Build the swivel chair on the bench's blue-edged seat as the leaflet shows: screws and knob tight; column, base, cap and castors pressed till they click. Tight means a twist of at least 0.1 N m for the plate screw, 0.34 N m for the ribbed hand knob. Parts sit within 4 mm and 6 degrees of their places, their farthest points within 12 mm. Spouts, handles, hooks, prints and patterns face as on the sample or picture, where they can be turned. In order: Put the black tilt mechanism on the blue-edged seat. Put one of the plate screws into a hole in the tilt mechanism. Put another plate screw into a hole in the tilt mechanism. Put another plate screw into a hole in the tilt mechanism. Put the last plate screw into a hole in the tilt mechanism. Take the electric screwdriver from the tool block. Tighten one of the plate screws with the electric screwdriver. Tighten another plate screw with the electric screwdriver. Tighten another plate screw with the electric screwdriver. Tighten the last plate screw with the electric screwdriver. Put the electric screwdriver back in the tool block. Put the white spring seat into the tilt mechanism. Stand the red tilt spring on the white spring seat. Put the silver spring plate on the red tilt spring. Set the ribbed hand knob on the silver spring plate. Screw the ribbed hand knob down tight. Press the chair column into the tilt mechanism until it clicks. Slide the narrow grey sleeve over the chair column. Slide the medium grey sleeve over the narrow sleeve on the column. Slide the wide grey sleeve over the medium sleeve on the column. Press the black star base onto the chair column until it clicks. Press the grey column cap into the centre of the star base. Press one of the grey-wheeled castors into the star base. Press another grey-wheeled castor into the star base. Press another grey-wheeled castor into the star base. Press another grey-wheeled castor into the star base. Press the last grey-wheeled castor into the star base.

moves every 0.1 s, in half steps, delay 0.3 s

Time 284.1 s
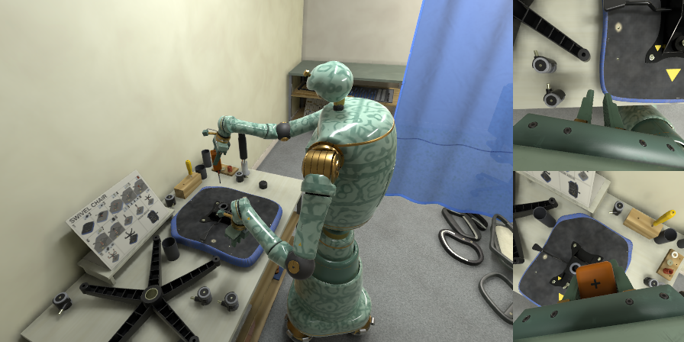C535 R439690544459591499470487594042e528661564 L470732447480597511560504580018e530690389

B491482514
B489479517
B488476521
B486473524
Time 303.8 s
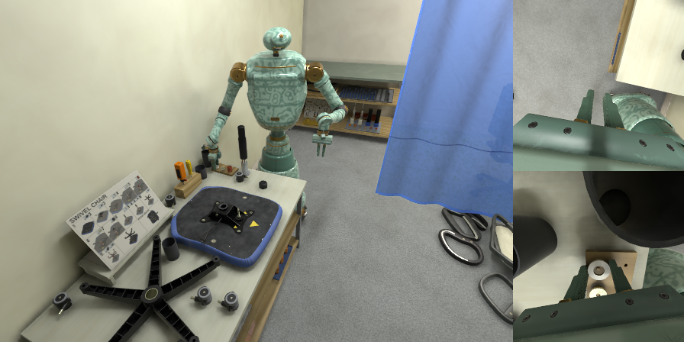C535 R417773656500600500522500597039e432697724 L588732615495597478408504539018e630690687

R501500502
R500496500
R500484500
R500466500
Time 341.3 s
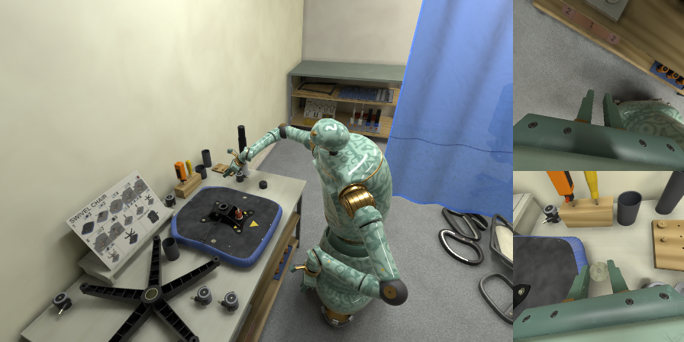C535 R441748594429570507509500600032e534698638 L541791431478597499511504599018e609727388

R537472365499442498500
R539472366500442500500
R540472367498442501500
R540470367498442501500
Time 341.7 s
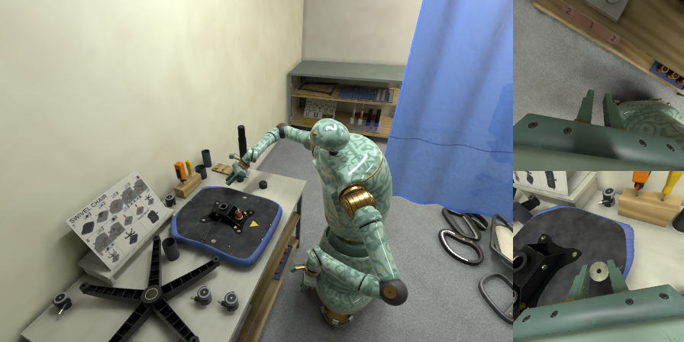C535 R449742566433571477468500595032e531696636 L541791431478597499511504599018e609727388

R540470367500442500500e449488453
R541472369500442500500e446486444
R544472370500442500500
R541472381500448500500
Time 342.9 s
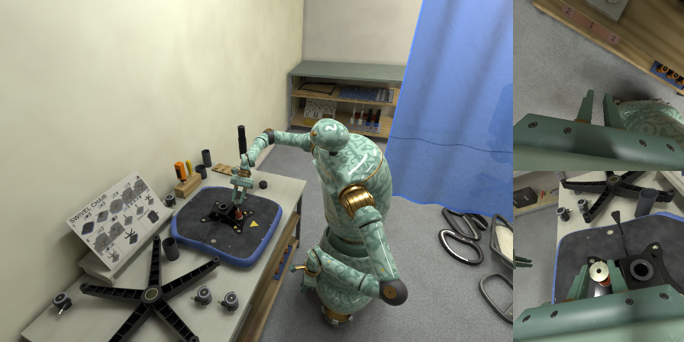C535 R467731511472570435408500539032e510694614 L541791431478597499511504599018e609727388

hold
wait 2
R503522498
R503546498
R503548498
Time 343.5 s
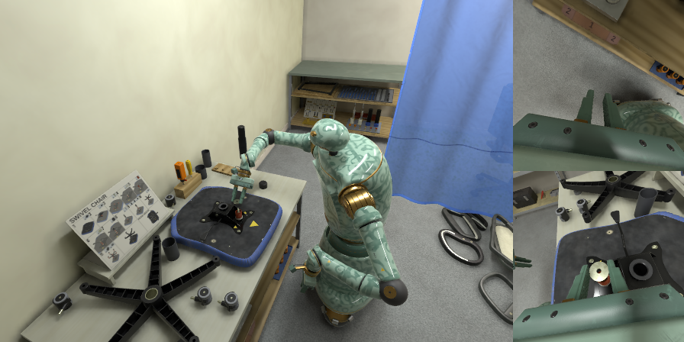C535 R466731512472570435408501540032e510694614 L541791431478597499511504599018e609727388

R503532501
R503516501
hold
R500500500
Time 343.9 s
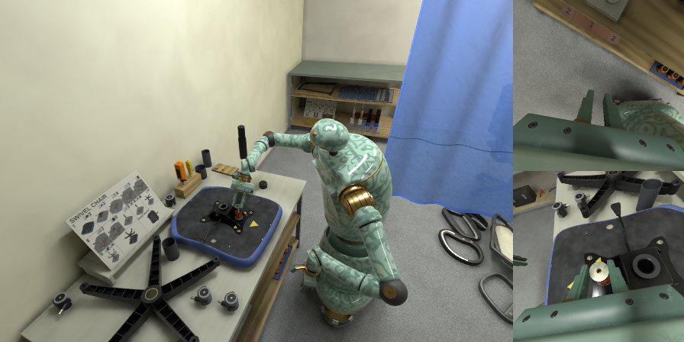C535 R467739511472570435408501540032e511698614 L541791431478597499511504599018e609727388

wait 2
R500502500
R500506500
R502508499
R503508501
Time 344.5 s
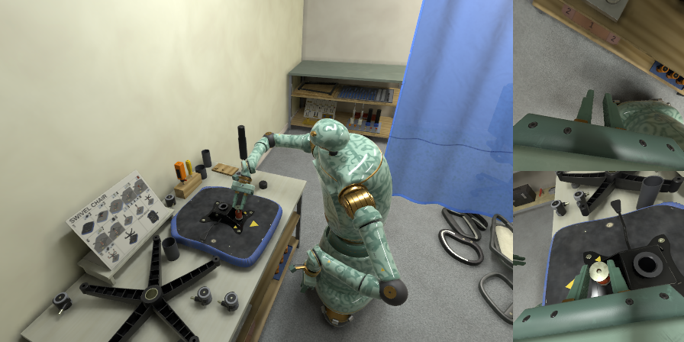C535 R467741511472570435408501540032e511699614 L541791431478597499511504599018e609727388

R501510502
R500508500
R500508500
R500510500
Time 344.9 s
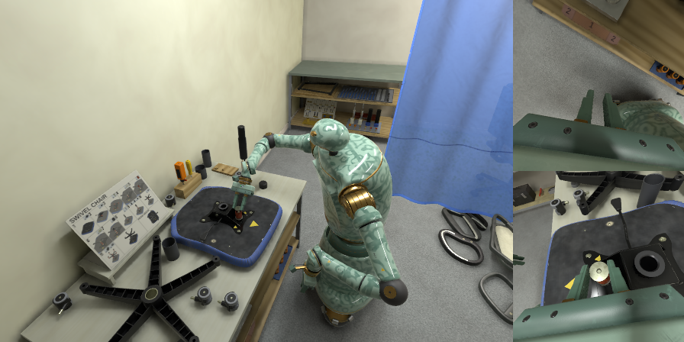C535 R467743511472570434408501540032e511700614 L541791431478597499511504599018e609727388

R501510502
R500498500
hold
hold
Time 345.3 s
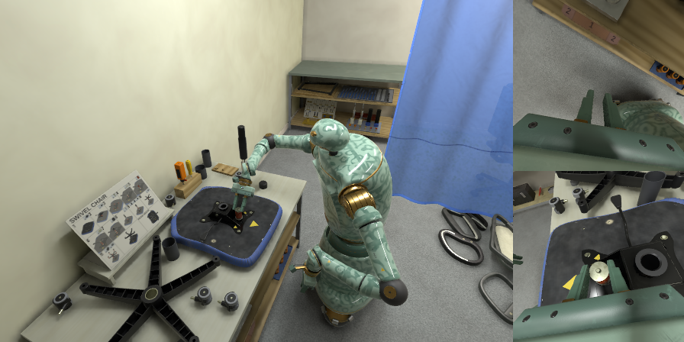C535 R467745511472570434408500540032e511701614 L541791431478597499511504599018e609727388

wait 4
R500500500
R501504502
R503506501
R502508499
R500500500
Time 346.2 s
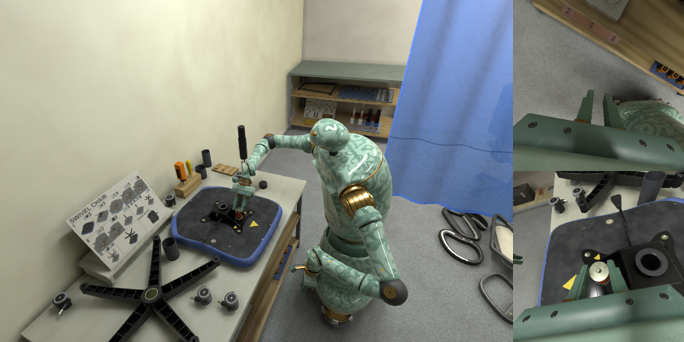C535 R467745511472570435408501540032e511701614 L541791431478597499511504599018e609727388

hold
R500498500
hold
hold
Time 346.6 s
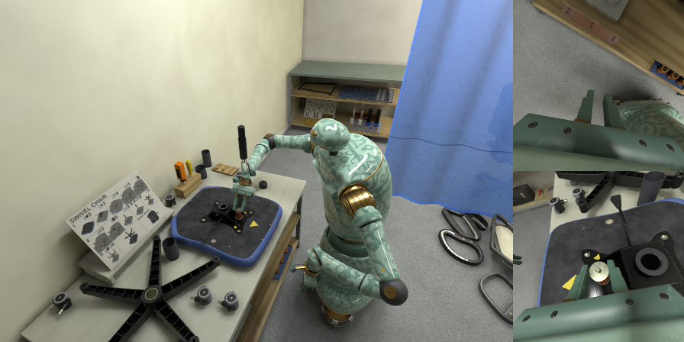C535 R467745511472570434408500540032e511702614 L541791431478597499511504599018e609727388

hold
R500498500500500500512
hold
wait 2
R505494504
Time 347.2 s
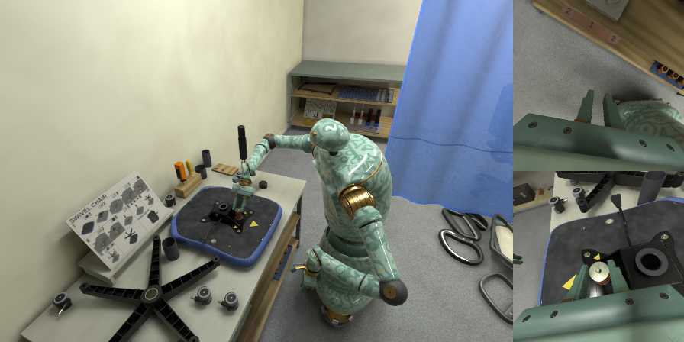C535 R467745511472570435408501540044e511701614 L541791431478597499511504599018e609727388

R509476516
R516458535502502499500
R527456565505514493500
R534470594509528483500
R538500612511542475500
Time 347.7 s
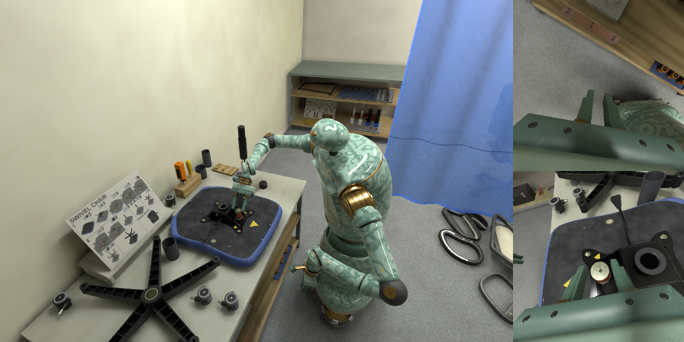C535 R467743513472570435408501540044e512700615 L541791431478597499511504599018e609727388

R538526619515550470524
R539536621516552468500
R540538620516554468500
R541538622516554468500
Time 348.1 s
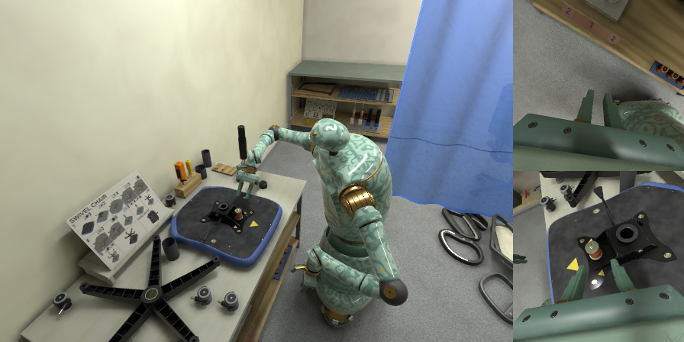C535 R473737531468577444418507557044e521694628 L541791431478597499511504599018e609727388

R542538624516554465500
R544536623516554468500
R546536622517556467500
R546536622517556467500
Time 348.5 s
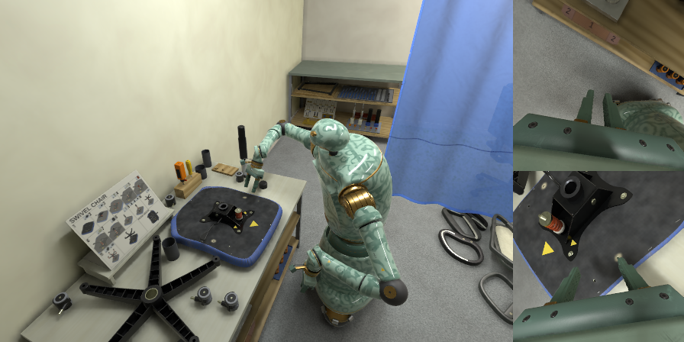C535 R481745556469589466448515584068e533691639 L541791431478597499511504599018e609727388

R546536622516554468500
R548536622516554468500
R543530609514550469500
R527518565509530481500
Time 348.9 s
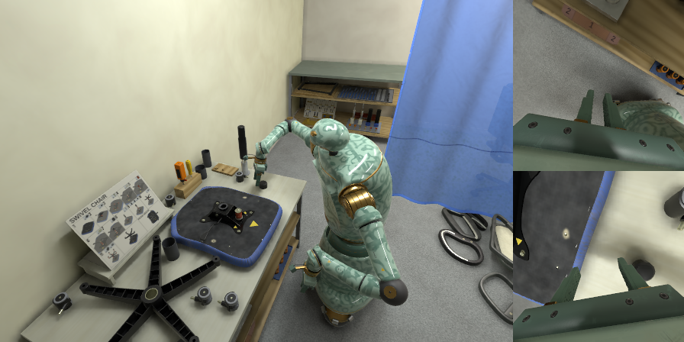C535 R490752582482597487489511599068e545690645 L541791431478597499511504599018e609727388

R510508524
R503502505503502498500
hold
hold
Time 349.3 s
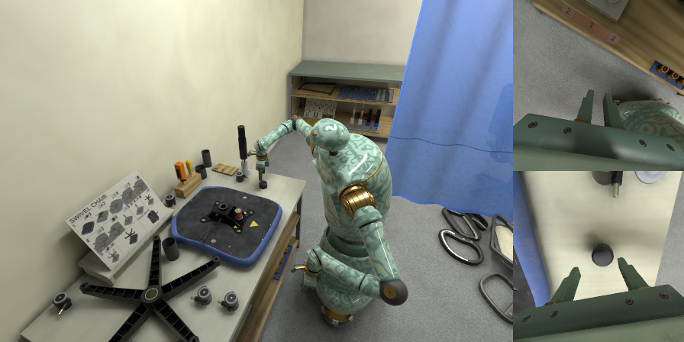C535 R498758603499600499522502598068e554690649 L541791431478597499511504599018e609727388

R503536501
R504572502
R504578502
R503560501
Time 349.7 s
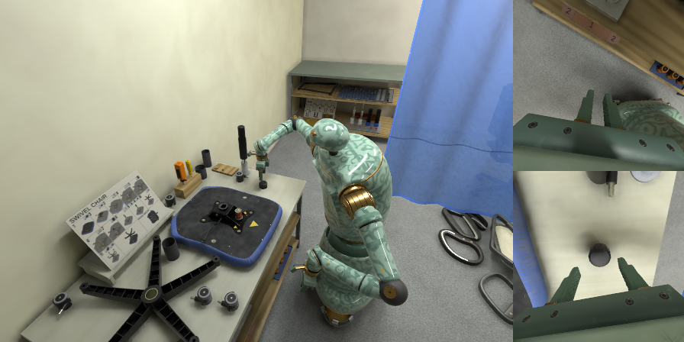C535 R498758603500600500523500597068e554690648 L541791431478597499511504599018e609727388

R501542502
R501530502e488500495
R500516500
hold
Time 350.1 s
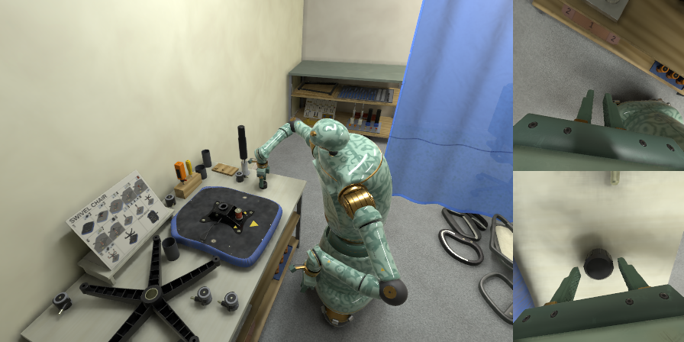C535 R499773604500600500523500597068e551693647 L541791431478597499511504599018e609727388

hold
R502498499500500500460
R502498499500500500460
R500500500500500500460
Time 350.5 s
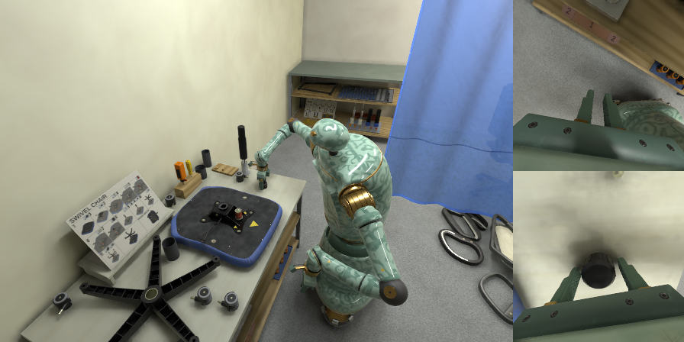C535 R499777604500600500523500597068e550693647 L541791431478597499511504599018e609727388

R501500502500500500490
R501496502500500500490
R500484500500500500490
R500466500
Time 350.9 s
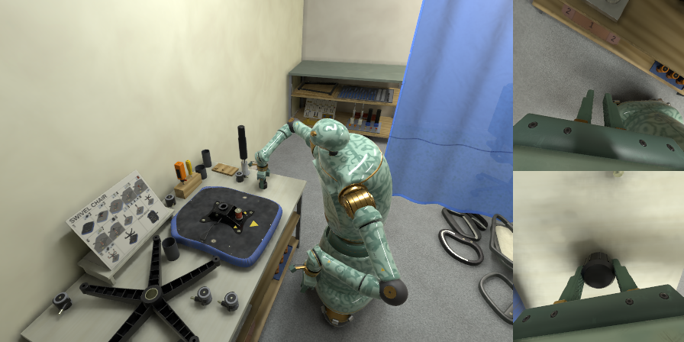C535 R499777604500600500523500597049e550693647 L541791431478597499511504599018e609727388

R502444499
R502432499
R503454501
R500482500
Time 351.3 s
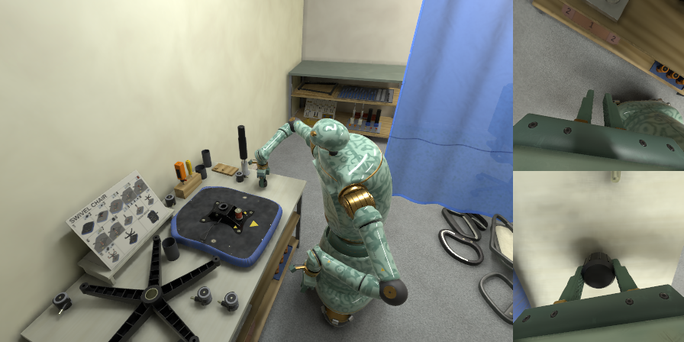C535 R499772604500600500523500597049e551692647 L541791431478597499511504599018e609727388

R500498500
hold
hold
hold
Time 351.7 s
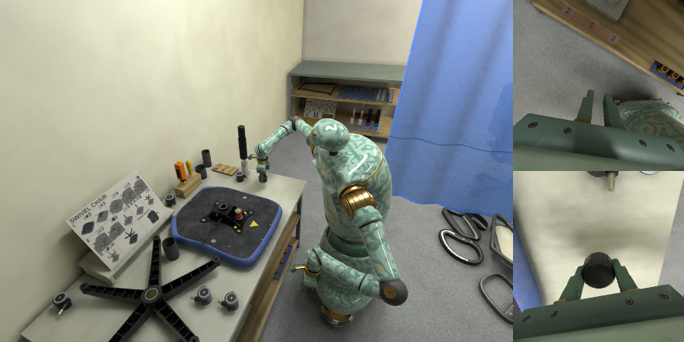C535 R499764604500600500523500597049e553690648 L541791431478597499511504599018e609727388

R481488479500464500500
R461478458502428499500
R453474447504414500500
R453476447504414500500
R455474447503414501500
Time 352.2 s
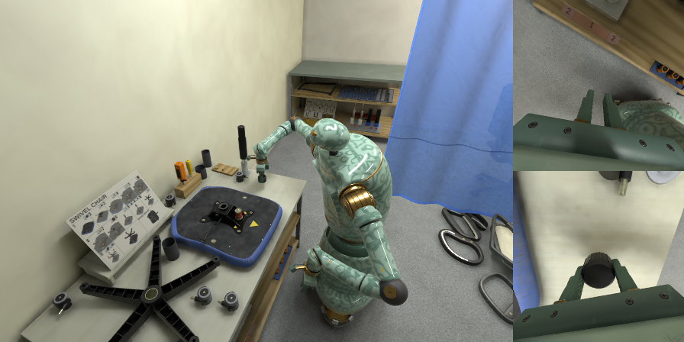C535 R496763601500600500506500600049e551691648 L541791431478597499511504599018e609727388

R456474445502414499500e440494465
R457474442502414499500e440492461
R457474439503414501500
R462476439503414501500
